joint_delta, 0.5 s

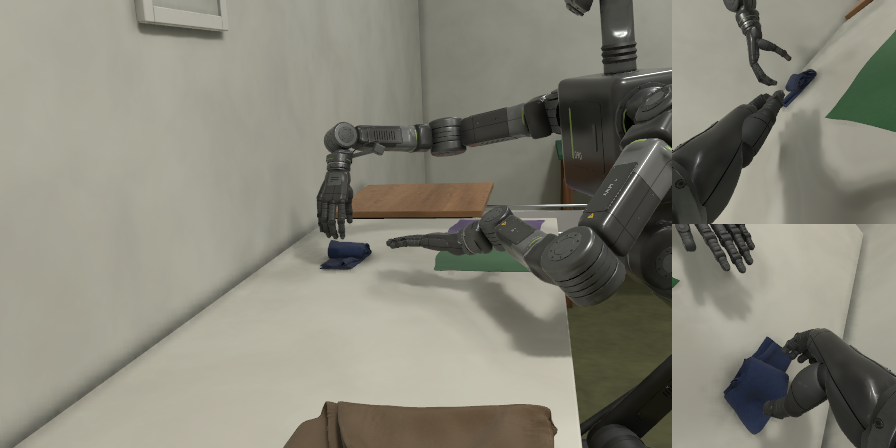R joints 79 43 -67 66 93 -79 -50, 579 -285 871, -8 -19 -98, 35 91 -20, 75, tips 15 1 125, 21 91 125, 4 91 125, -13 92 122, -28 93 108. L joints 52 29 -86 118 -8 -52 60, 420 -65 796, 41 -26 -87, -61 64 -48, 30, tips 55 -104 74, 26 -144 97, 4 -154 102, -18 -145 97, -40 -123 85. Torso joints 245. Base. Camera 670 1323 1227, -4 -98 -21, -100 6 -7

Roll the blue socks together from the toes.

R475526532512538525476500t500500500i500500500m500500500r500500500l500499501 Lt500500500i500500500m500500500r500500500l500500500 B500500500
